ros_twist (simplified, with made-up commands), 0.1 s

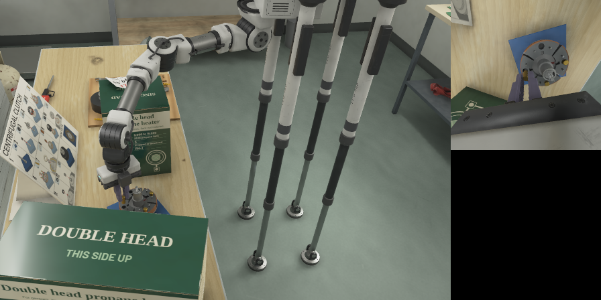R 691 492 124, 0 0 -100, -87 -49 1, 11. Base. Camera 556 1378 1035, -14 -76 -64, -99 13 6

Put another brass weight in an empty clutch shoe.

twist: {linear: {x: -0.002, y: 0.001, z: -0.021}, angular: {x: 0.00, y: 0.00, z: 0.00}}
gripper: {position: 0.000}
cmd_vel: {linear: {x: 0.000, y: 0.000}, angular: {z: 0.00}}
